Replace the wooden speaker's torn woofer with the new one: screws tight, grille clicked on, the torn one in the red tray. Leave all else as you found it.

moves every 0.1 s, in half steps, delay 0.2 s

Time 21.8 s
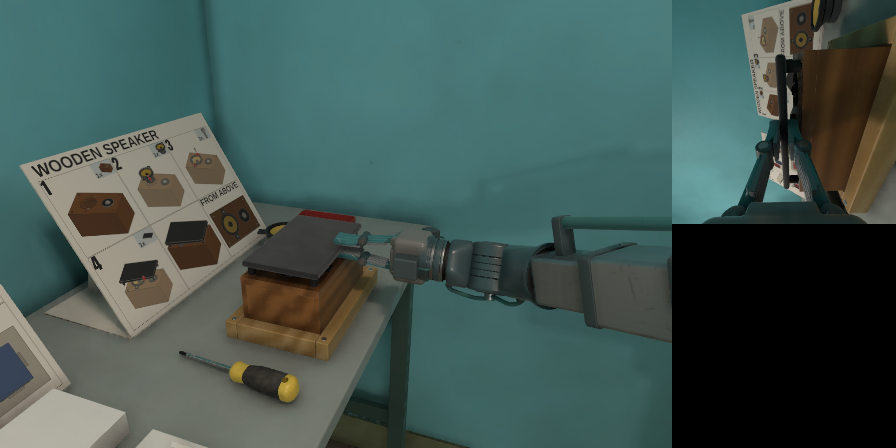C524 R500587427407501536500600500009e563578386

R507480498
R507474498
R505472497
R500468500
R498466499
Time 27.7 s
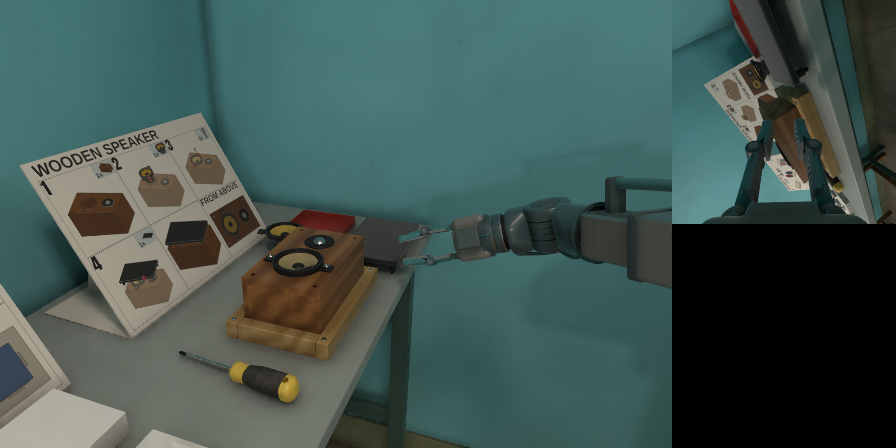C524 R528597441412533533514585449027e584570399

R447468394466514521500
R440468396468514522500
R434468401468512522500
R429468405468512522500
R424468408468512522500
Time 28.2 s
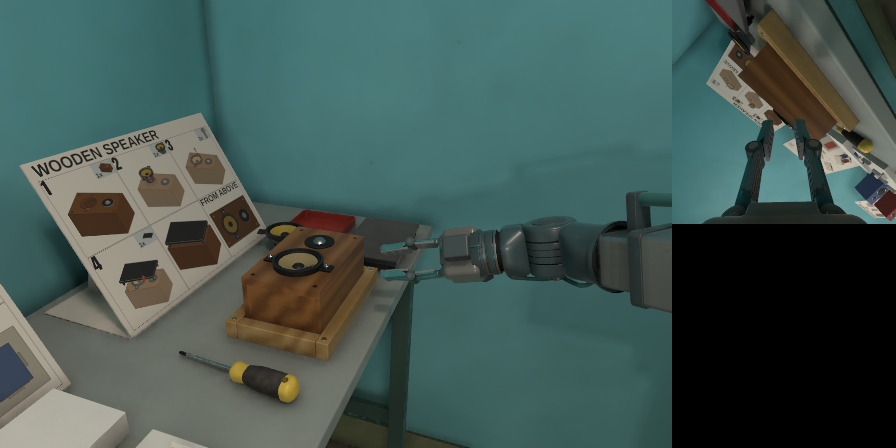C524 R517590416410527535494570429027e577567375

R420468411468514522500
R417466414468514522500
R414468417466512521500
R427476436473510519500
R457486464484506512500
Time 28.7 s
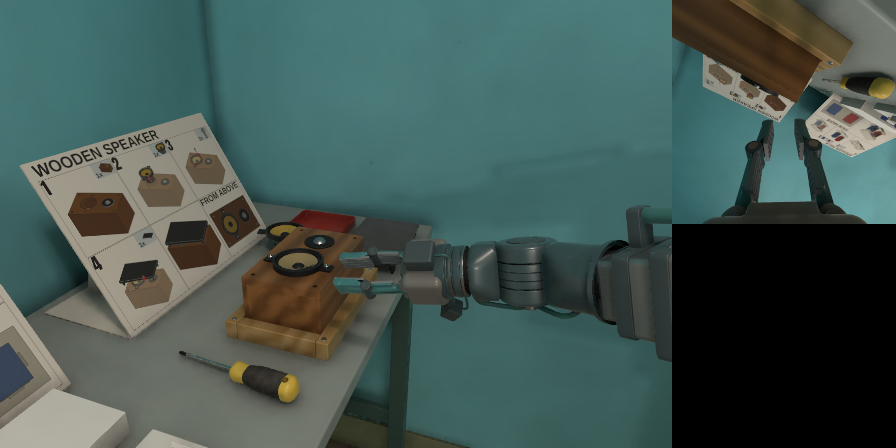C524 R501583398410522538477551417027e564563355

hold
R499498498
hold
hold
R481524482486506510528
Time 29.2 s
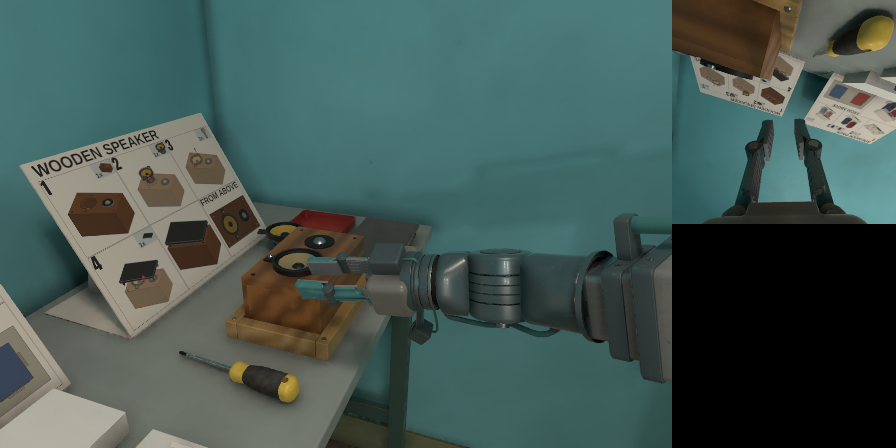C524 R490579388410518540468535412027e557562347

R461546463471512520500
R449566449458516527500
R453574450456518526500
R464578460466514521500
R473578471479510513500
